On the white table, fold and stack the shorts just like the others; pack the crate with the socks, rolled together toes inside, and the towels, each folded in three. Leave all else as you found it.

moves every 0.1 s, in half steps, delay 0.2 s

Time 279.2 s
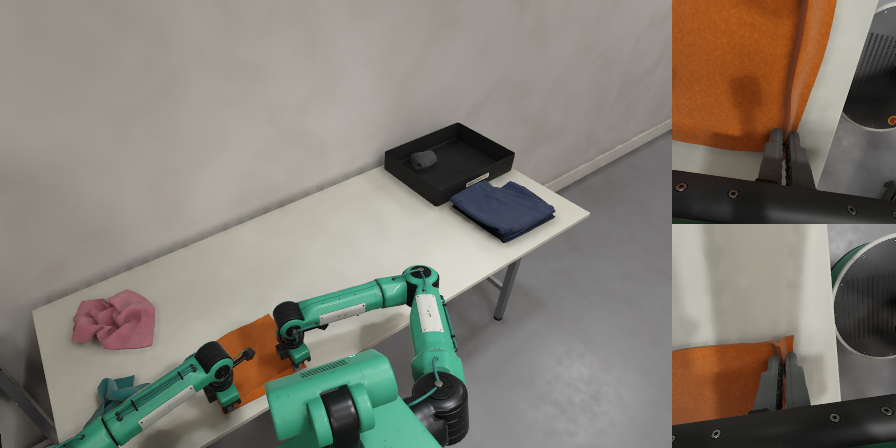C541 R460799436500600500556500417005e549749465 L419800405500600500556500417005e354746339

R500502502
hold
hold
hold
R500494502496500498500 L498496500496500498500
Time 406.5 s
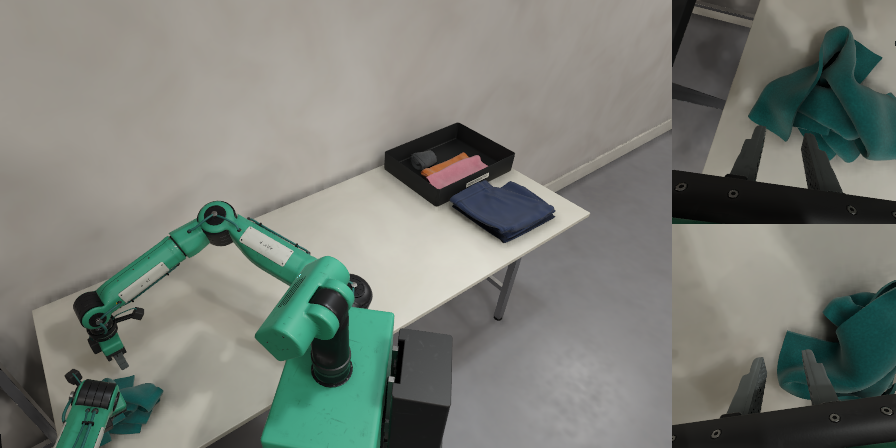C541 R342781428500600500556500417038e415705484 L348779384462590521574516565038e383719281

R495518482500536500500 L502508502500506506497
R495518482500538500500 L502508502500506506500
R497518484500534500500 L500508500498506506500
R499512488500522500500
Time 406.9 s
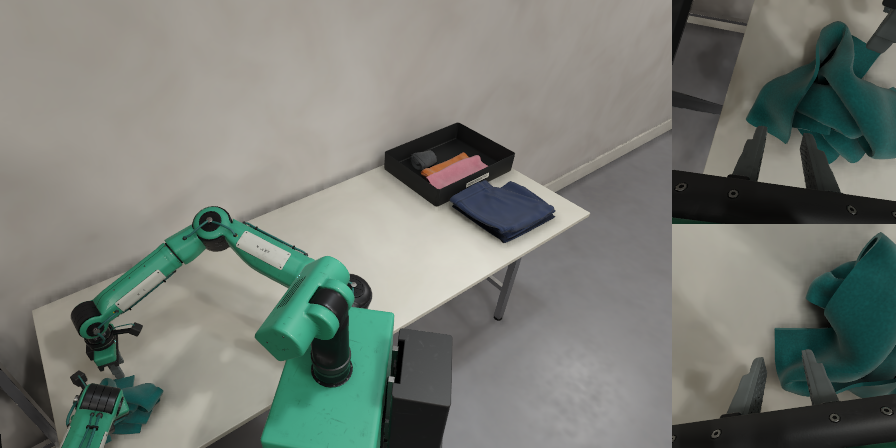C541 R341785424500600500531500405038e412707480 L348782384460589522576519562035e382720281

L502500502
hold
hold
hold
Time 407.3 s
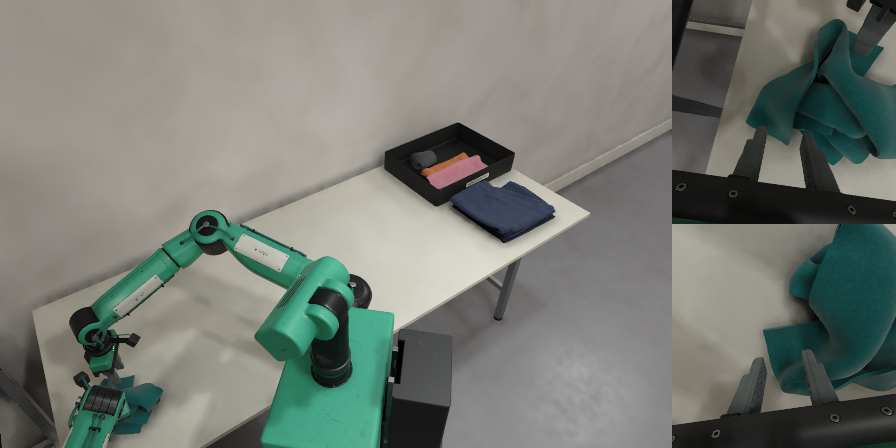C541 R340787423501600500522500402038e411707478 L347783384459589522577520560035e382720281

hold
R506498502 L504500500501500510500
R508500503500500500497 L506502500501498518500
R510504503 L506504500499498522500
R508506501 L504504502499498522500
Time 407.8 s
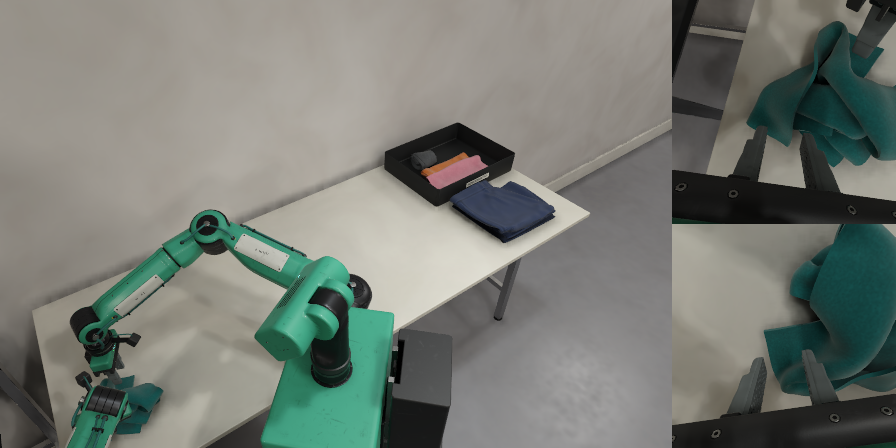C541 R341787423501600500522500402035e412707479 L348783384454586522575525561035e382721281

R508506503 L502506502499498522500e495506514
R506506500 L502506500499496522500
R506506500 L500506500500496524500
R506508500 L500506500501498522500
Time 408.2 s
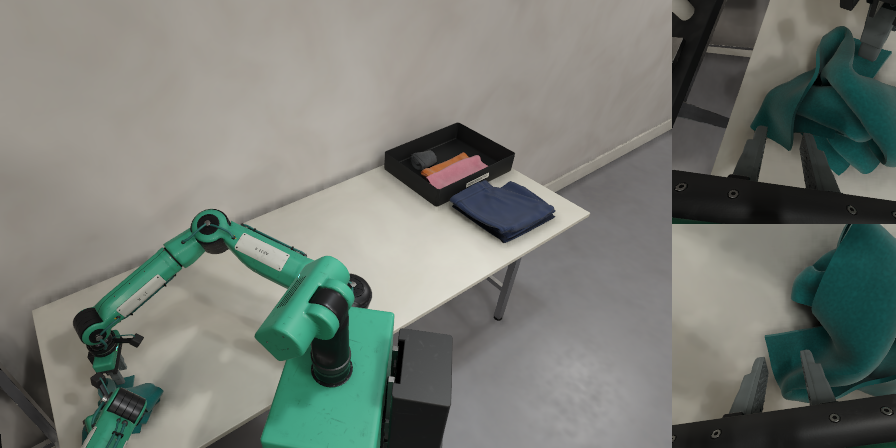C541 R342789423501600500522500402035e412707480 L348784384440578520569537562035e382722283

R504508500 L498506500499498514500
R502510500 L498508502
R502510500 L496510502
R502512500 L494512502
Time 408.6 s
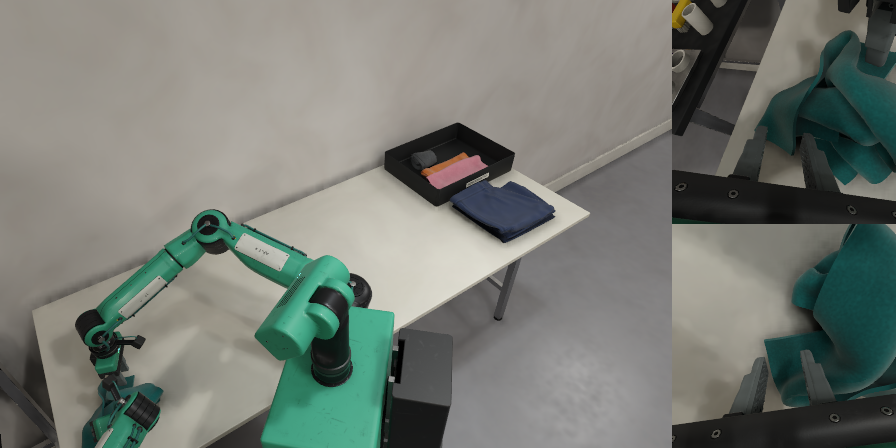C541 R342791423501600500522499402035e412708480 L347786385432571519564544563035e381724284

R502514498 L492512503
R502514498 L490512503e497502508
R502516498 L486512505
R502518500 L484510505
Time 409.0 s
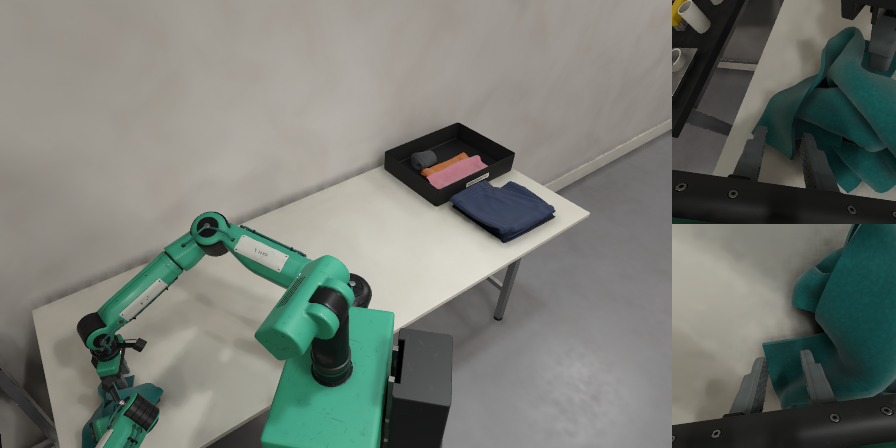C541 R342794423501600500522500402035e411710480 L345789385432571519564544563035e381726285

R502518500 L484512505
R500516500 L484512503
R502510498 L490508503
R502504498500500500497
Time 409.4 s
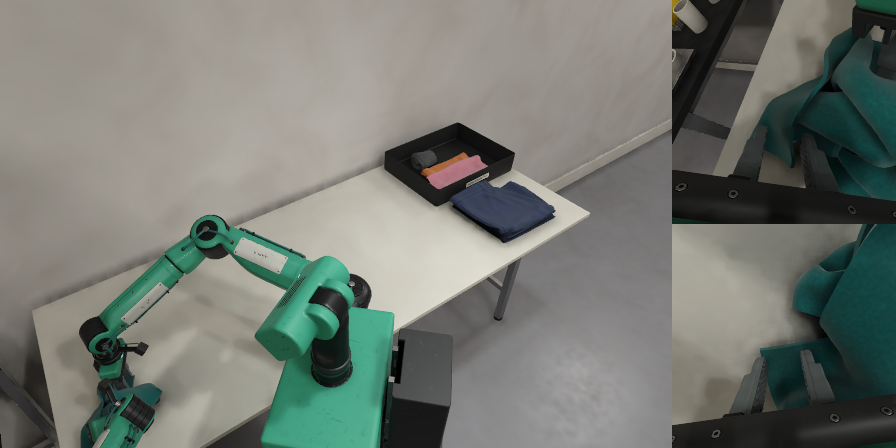C541 R342798423501600500522500402035e410713479 L341792386432571519564544563035e380727287

R502502500500500500496
R502502500500500500509
hold
hold
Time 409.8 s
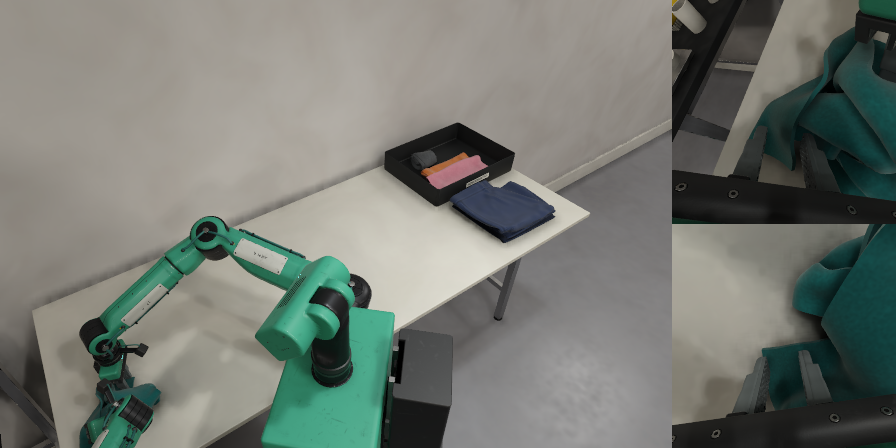C541 R342798423500600500522500402031e410713479 L341793386432571519564544563035e380727287

R504502498500500500495 L502498500500500500496
R504502496500500500490 L504500502500500500492
hold
R504502496500500500496 L504500502500500500496
L504500502
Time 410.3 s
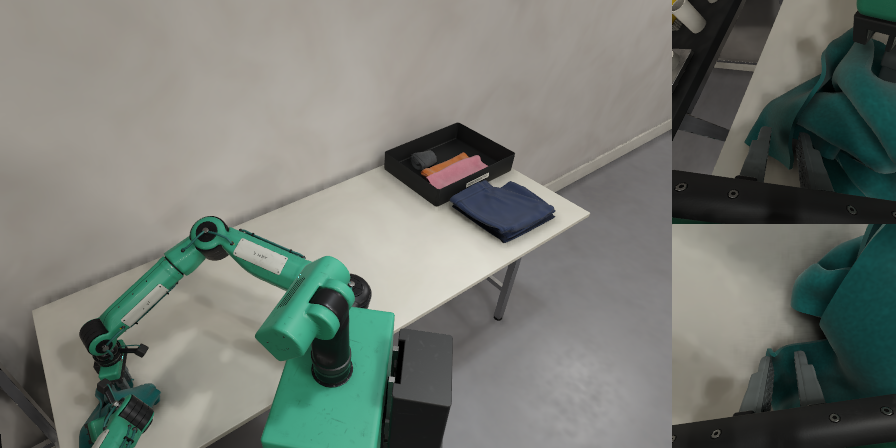C541 R342798422500600500522500402022e410713479 L341793387432571519564544563027e380728287

R504502496500500500496 L504500502500500500495
R504502494 L504500502
R504502494500500500496 L502500502500500500494
L502500502
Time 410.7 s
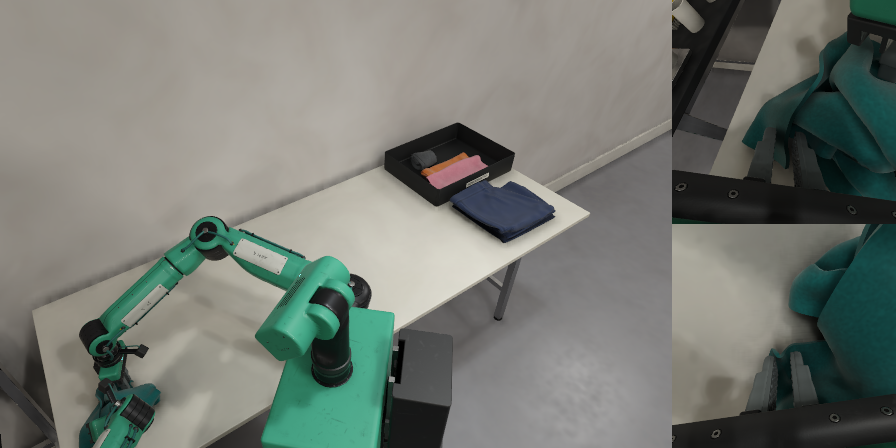C541 R342798422500600500522500402015e410713479 L341793387432571519564544563018e380728288

R504502496500500500497 L504500502500500500497
R504502494 L504500502
R504502494500498500497 L504500502500500500497
L502500502
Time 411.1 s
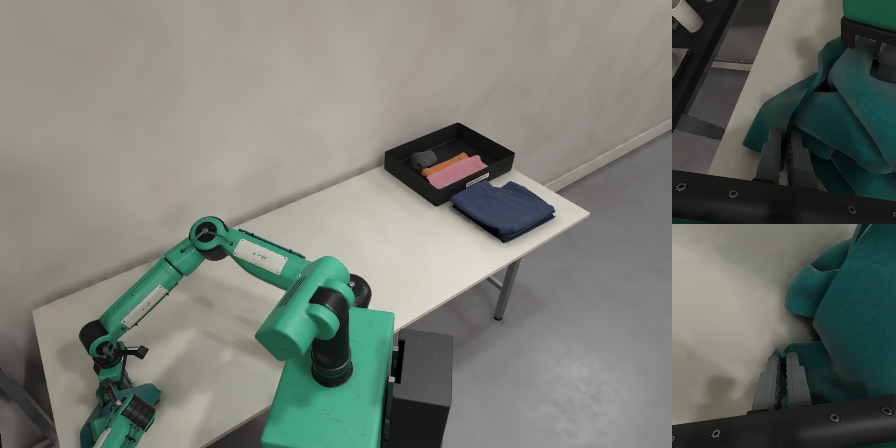C541 R342798421500600500522500402007e410713478 L342794388432571519564544563008e380728288

R504502496500500500500 L504502502
R504502494 L504502502
L504500502
hold
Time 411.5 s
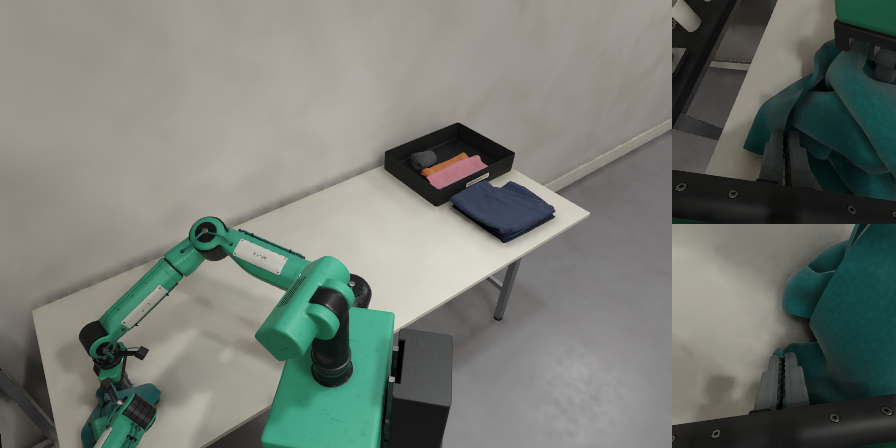C541 R343798420500600500522500402004e410712478 L342794388433571519564544563004e380729289

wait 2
R502498500 L506496498
R502492502 L510492497
R502486504 L512488497
R504482506500498500500 L510486499
